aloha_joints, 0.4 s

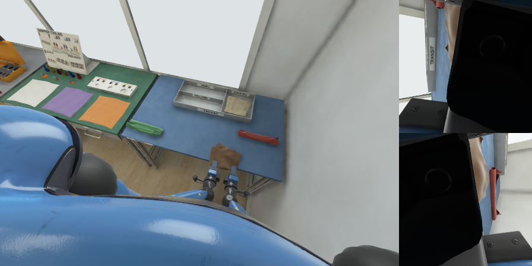R joints -41 -18 78 -86 -37 16, 419 -94 9, 90 0 -43, 43 0 90, 8. L joints -55 -10 71 -80 -49 17, 418 20 9, 90 0 -43, -43 -1 -90, 7. Torso joints 808. Base. Camera 94 20 898, 49 15 -86, 29 -96 0
[-0.962, -0.166, 1.242, -1.398, -0.855, 0.300, 0.08, -0.724, -0.307, 1.362, -1.501, -0.642, 0.278, 0.08, 0.808, 0.000, 0.000, 0.000]

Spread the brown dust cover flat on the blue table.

[-0.959, -0.176, 1.281, -1.354, -0.855, 0.244, 0.06, -0.724, -0.318, 1.392, -1.461, -0.643, 0.233, 0.09, 0.807, 0.000, 0.000, 0.000]
